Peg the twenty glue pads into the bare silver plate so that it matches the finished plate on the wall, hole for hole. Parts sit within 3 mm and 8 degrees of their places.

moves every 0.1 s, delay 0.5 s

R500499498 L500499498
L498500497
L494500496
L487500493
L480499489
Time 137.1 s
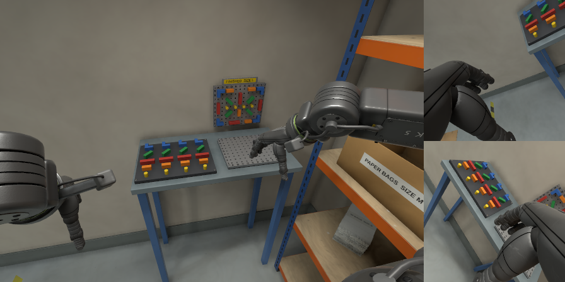C533 R536577346500600500445500584081t513490603i518589604m503590605r489590602l476588586e613532285 L445574306500600500555500416081t513510603i518411604m503410605r489410602l476412586e408505235 E466533

L471499484
L463499480
L456499477e475512461
L452500475e474515456
L449500474e475519452
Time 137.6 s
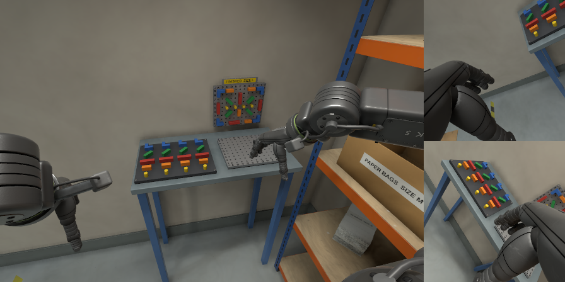C533 R536577345500600500445500584081t513490603i518589604m503590605r489590602l476588586e613532285 L444575306500600500555500416081t513510603i518411604m503410605r489410602l476412586e407505234 E466533

L448500473e476523451
L449500474e479525452
L451500475e482526455
L456500477e486525461
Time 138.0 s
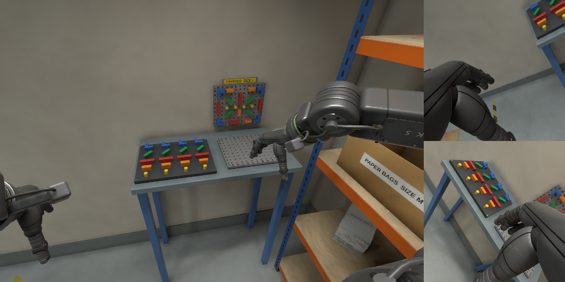C533 R536577345500600500445500584081t513490603i518589604m503590605r489590602l476588586e613532285 L433574301500600500555500416081t513510603i518411604m503410605r489410602l476412586e399509224 E466533

L462500480e490522467
L471500484e493519475
L479499489e494516483
L488499493
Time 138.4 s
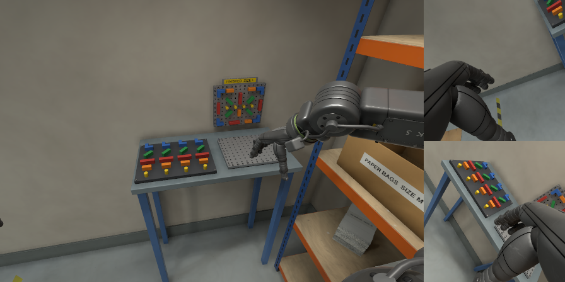C533 R536577346500600500445500584081t513490603i518589604m503590605r489590602l476588586e613532285 L417574293501600500555500416081t513510603i518411604m503410605r489410602l476412586e391515208 E466533

L494499496
hold
hold
hold
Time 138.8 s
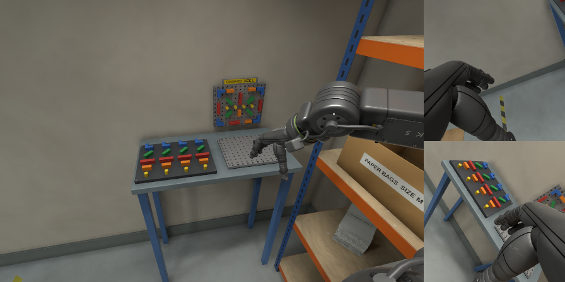C533 R536577346500600500445500584081t513490603i518589604m503590605r489590602l476588586e613532285 L404575287501600500555500416081t513510603i518411604m503410605r489410602l476412586e387523197 E466533

hold
hold
hold
L501499498
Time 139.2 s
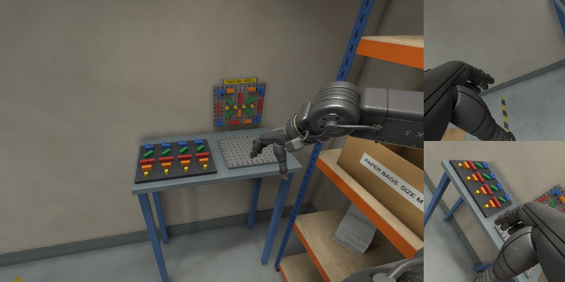C533 R536577346500600500445500584081t513490603i518589604m503590605r489590602l476588586e613532285 L400575285500600500555500416081t513510603i518411604m503410605r489410602l476412586e386526194 E466533

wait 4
B502500499
B509499497
B518498493
B527497490
B535497486
B542496484
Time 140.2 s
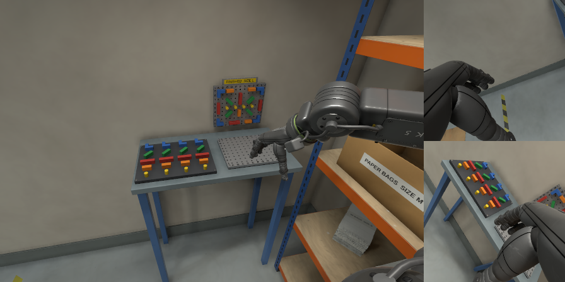C533 R536577346500600500445500584081t513490603i518589604m503590605r489590602l476588586e613532285 L400574285500600500555500416081t513510603i518411604m503410605r489410602l476412586e386526194 E466533

B549495481
B554494479
B559493477
B562493476
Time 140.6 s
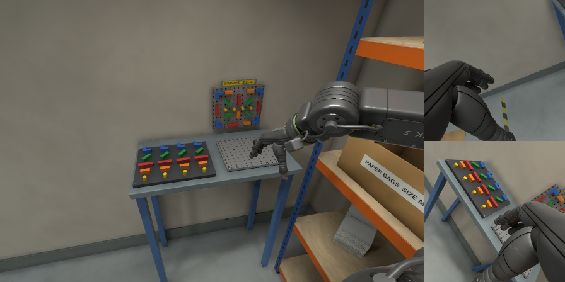C533 R536577346500600500445500584081t513490603i518589604m503590605r489590602l476588586e612532287 L400574285500600500555500416081t513510603i518411604m503410605r489410602l476412586e386526195 E466533

B564493475
R500500500 B564493475
B563493476
B561493477
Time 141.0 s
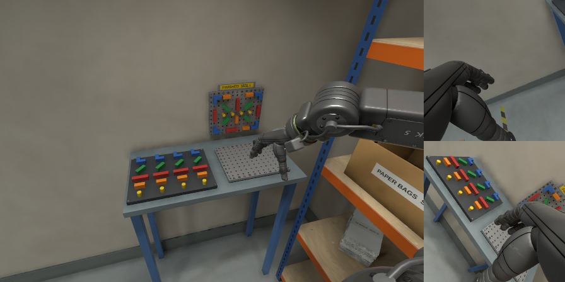C533 R536577346500600500445500584081t513490603i518589604m503590605r489590602l476588586e613532286 L400574285500600500555500416081t513510603i518411604m503410605r489410602l476412586e386526195 E466533

B558493477
B553494479
B547495481
B541496484
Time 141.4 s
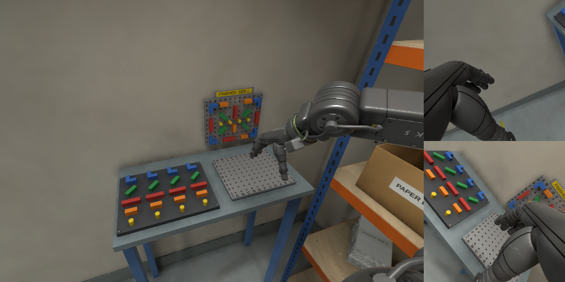C533 R536577346500600500445500584081t513490603i518589604m503590605r489590602l476588586e613532285 L400575285500600500555500416081t513510603i518411604m503410605r489410602l476412586e386526194 E466533

B534497487
B525497491
B516498494
hold
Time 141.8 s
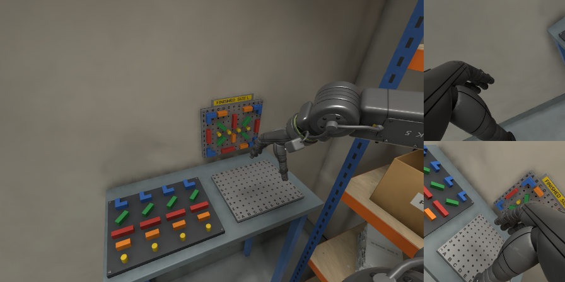C533 R537577345500600500445500584081t513490603i518589604m503590605r489590602l476588586e613532285 L401574285500600500555500416081t513510603i518411604m503410605r489410602l476412586e387526193 E466533

hold
hold
hold
hold
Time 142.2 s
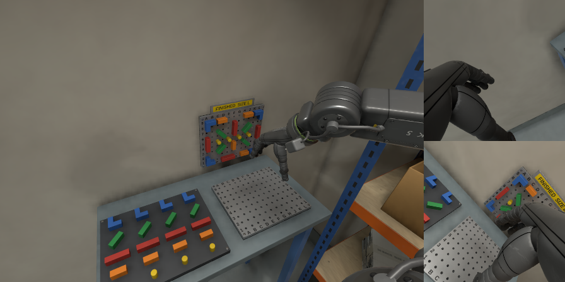C533 R537577345500600500445500584081t513490603i518589604m503590605r489590602l476588586e613532285 L401574284500600500555500416081t513510603i518411604m503410605r489410602l476412586e386526194 E466533

hold
hold
hold
hold
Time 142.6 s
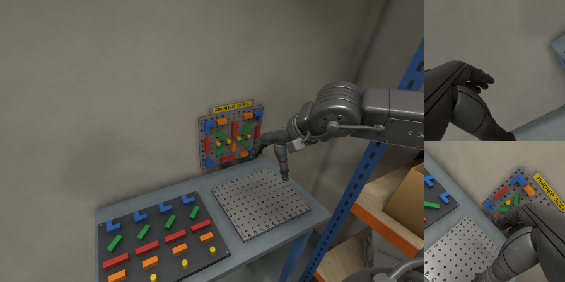C533 R537577345500600500445500584081t513490603i518589604m503590605r489590602l476588586e613532285 L401574284500600500555500416081t513510603i518411604m503410605r489410602l476412586e386526194 E466533

hold
hold
hold
R500498499 L500498499
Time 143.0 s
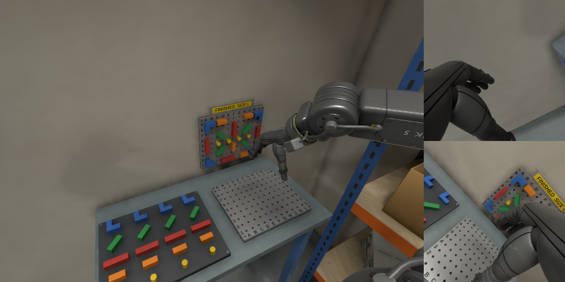C533 R536577346500600499445500584081t513490603i518589604m503590605r489590602l476588586e613532285 L400575285500600500555500416081t513510603i518411604m503410605r489410602l476412586e386526194 E466533

R501492498e500492500 L500492498e500492500
R501482498e500483500 L501482498e500483500
R501473499e500475500 L501473499e500475500
R500467499e500473501 L501467499e501472500
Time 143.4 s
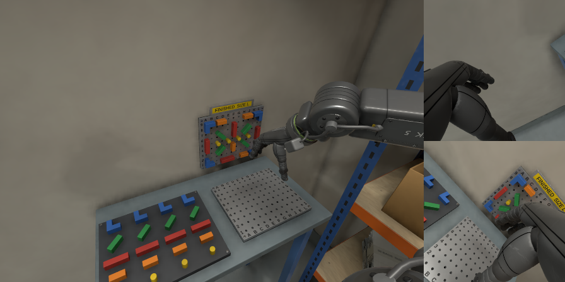C533 R536577346500600500445500584081t513490603i518589604m503590605r489590602l476588586e613532286 L400574285500600500555500416081t513510603i518411604m503410605r489410602l476412586e386526194 E466533

R500468499e500474501 L500468499e501472500
R500471499e500474501 L500471499e500473500
R500474499e500474501 L500474499e500473500
R500479499e500474501 L500479499e499475501
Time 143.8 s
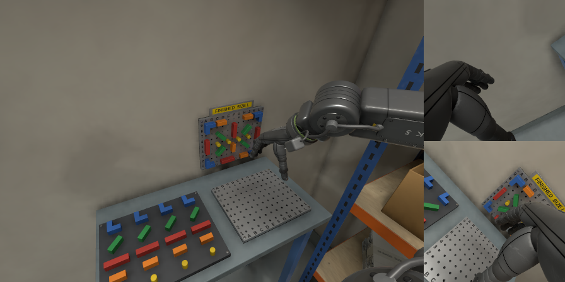C533 R537577346500600500445500584081t513490603i518589604m503590605r489590602l476588586e613532285 L400574285500600500555500416081t513510603i518411604m503410605r489410602l476412586e386526194 E466533

Re500482501 Le499483501
hold
hold
hold
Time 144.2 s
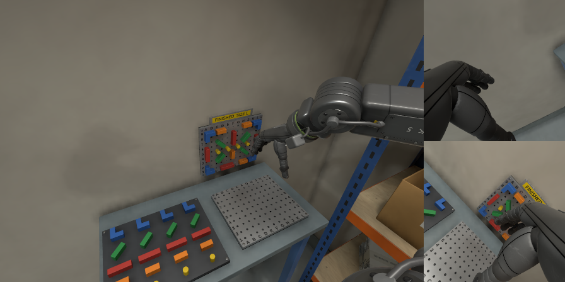C533 R536575346500600500445500584081t513490603i518589604m503590605r489590602l476588586e613531285 L400573285500600500555500416081t513510603i518411604m503410605r489410602l476412586e386524194 E466533

hold
E497510
E491534
E485562
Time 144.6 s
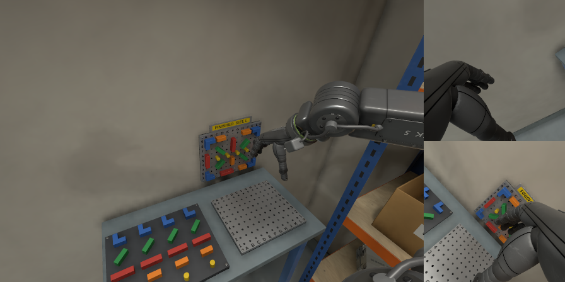C533 R536577346500600500445500584081t513490603i518589604m503590605r489590602l476588586e613532286 L400574285500600500555500416081t513510603i518411604m503410605r489410602l476412586e386526194 E466533

E481577
E483570
hold
hold
hold
